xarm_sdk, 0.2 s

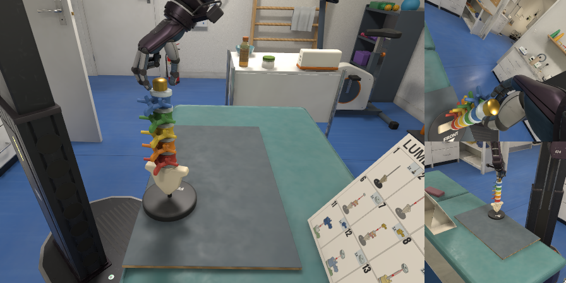R 58 -420 342, 0 0 -100, -94 34 0, 38, tips 13 14 105, 20 65 105, 6 65 105, -8 34 55, -18 33 50. Base. Camera -249 -854 525, 62 58 -53, 69 -72 2
arm.set_servo_cartesian([57.7, -420.1, 341.7, 179.8, -0.1, -110.1])
arm.set_gripper_position(403)
arm.move_thumb(12.7, 14.0, 104.7)
arm.move_index(19.8, 64.8, 105.4)
arm.move_middle(5.6, 65.0, 105.5)
arm.move_ring(-8.5, 34.1, 55.0)
arm.move_little(-17.7, 33.3, 49.9)
base.move(0.0, 0.0, 0.0)

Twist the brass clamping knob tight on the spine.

arm.set_servo_cartesian([58.3, -420.5, 342.4, 179.8, 0.0, -84.1])
arm.move_thumb(12.6, 14.3, 104.6)
arm.move_index(19.8, 64.6, 105.4)
arm.move_middle(5.7, 65.5, 105.5)
arm.move_ring(-8.5, 34.0, 55.0)
arm.move_little(-17.5, 33.3, 50.0)
